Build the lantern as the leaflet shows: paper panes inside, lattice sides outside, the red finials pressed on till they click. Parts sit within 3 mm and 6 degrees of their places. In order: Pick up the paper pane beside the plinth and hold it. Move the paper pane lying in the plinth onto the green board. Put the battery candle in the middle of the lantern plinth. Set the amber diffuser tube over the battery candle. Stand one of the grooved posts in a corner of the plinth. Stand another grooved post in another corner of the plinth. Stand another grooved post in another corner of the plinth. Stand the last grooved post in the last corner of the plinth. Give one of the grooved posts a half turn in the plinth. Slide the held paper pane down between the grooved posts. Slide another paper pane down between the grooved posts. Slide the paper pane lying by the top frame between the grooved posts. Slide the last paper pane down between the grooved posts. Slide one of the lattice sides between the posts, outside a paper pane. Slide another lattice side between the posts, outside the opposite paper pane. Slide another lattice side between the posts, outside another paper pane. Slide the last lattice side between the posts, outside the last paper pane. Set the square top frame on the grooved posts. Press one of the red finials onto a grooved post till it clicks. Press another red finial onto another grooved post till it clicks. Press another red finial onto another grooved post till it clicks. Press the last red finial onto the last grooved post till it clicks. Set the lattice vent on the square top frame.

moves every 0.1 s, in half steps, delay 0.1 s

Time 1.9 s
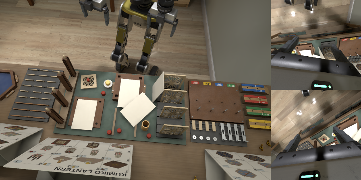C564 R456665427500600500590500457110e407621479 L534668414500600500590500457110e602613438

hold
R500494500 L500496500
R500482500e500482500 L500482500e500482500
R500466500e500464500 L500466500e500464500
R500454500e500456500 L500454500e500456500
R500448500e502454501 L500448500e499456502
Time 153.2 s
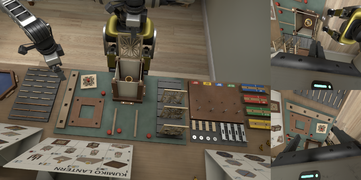C564 R423670358500600500456500590110e375619412 L502643381500600501508499600004e573586389

hold
hold
hold
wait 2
L500502500
L500506500
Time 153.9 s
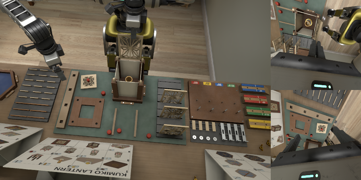C564 R423670358500600500456500590110e375619412 L502643381500600501507499600004e573586389

L500508500
L500508500
L500508500e500496504
L500508500
L500508500
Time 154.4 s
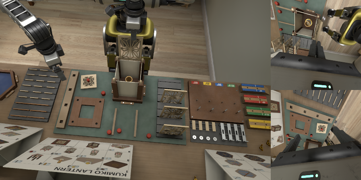C564 R423670358500600500456500590110e375620412 L502645381500600501507499600004e573586389

L500510500
L500508500
hold
hold
hold
L500526500
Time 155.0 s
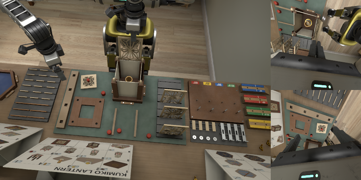C564 R423670358500600500456500590110e375620412 L502647381500600501507499600004e573586389

L500552500
L500564500
L500562500
L500562500
L500562500e491514484
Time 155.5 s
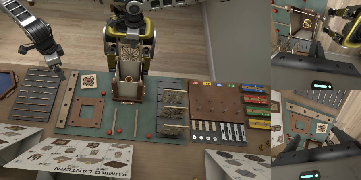C564 R423670358500600500456500590110e375620412 L502659381501600501507499600004e572590385

L500562500e488512485
L500562500
L500558500
L500552500
L500538500
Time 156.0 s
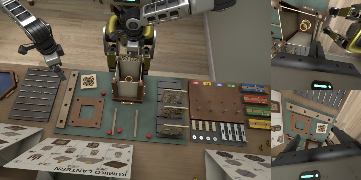C564 R423670358500600500456500590110e375619412 L502676381500600501507499600004e569595380

L500524500
L500510500
hold
L500500500
hold
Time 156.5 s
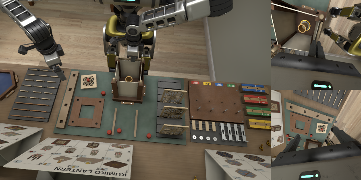C564 R423670358500600500456500590110e375619412 L502682381500600501507499600004e567597378

L500500500500500500512
hold
hold
hold
hold
hold
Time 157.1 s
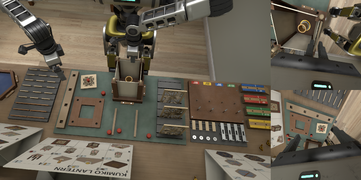C564 R423670358500600500456500590110e375619412 L502682381500600501507499600016e567597378

L505472496
L515446490500500500508
L539450473
L564470457e569504528
L577488444500500500500
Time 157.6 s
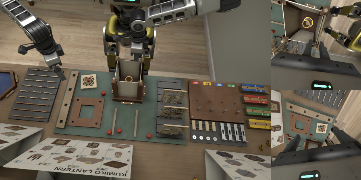C564 R423670358500600500456500590110e375619412 L508673377500600501507499600024e574595381

L581496441
L582504444
L582508444498500499500
L580512443e551524527
L580514443
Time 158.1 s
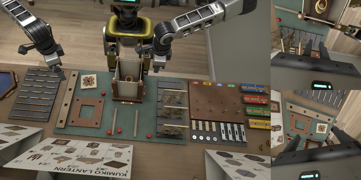C564 R423670358500600500456500590110e375619412 L530674361500600501507499600024e593603388

L580518443
L579522445
L568526452
L557528460
L540530471
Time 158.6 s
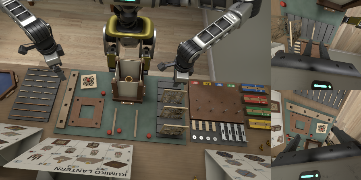C564 R423670358500600500456500590110e375620412 L550679347500600501507499600024e603611394

L526530480e510526498
L512518490e509520500
L504506497
hold
hold
L499514502
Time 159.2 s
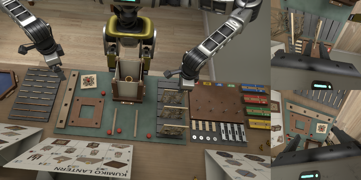C564 R423670358500600500456500590110e375619412 L555684344500600500507500600024e605616394

L498528504
L498532504
L499528502
L500518500498502499500
hold
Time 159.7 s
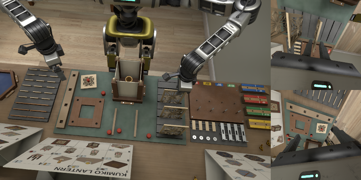C564 R423670358500600500456500590110e375619412 L555691344500600500507500600024e605618393

L500500500500500500500
L500500500500500500476
hold
hold
hold
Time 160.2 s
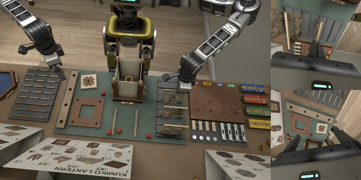C564 R423670358500600500456500590110e375619412 L555691344501600500508500600004e605618392

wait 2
L500474500
L499450497
L493438487
L485440474
L464432465e461464475
